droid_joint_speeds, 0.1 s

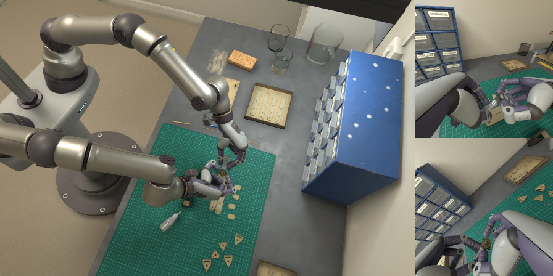R joints -15 71 46 28 26 40, 749 79 109, 5 93 -37, 85 -23 -48, 8, tips 17 28 113, 25 73 114, 5 33 90, -11 29 79. L joints -6 60 56 6 28 14, 741 106 100, -3 -56 -83, -99 -10 11, 12, tips 16 -38 137, 24 -67 138, 5 -66 138, -11 -28 71. Camera 843 -230 1010, -20 39 -90, 88 47 1

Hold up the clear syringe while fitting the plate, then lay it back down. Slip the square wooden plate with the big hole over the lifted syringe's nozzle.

[0.02, -0.05, 0.04, 0.01, 0.02, -0.02, 0.91, 0.000, 0.000, 0.000, 0.000, 0.000, 0.000, 0.000, 0.004, 0.013, 0.000, 0.001, 0.018, 0.00, 0.00, 0.00, 0.00, 0.00, 0.00, 1.00, 0.000, 0.000, 0.000, 0.000, 0.000, 0.000, 0.000, 0.000, 0.000, 0.000, 0.000, 0.000]
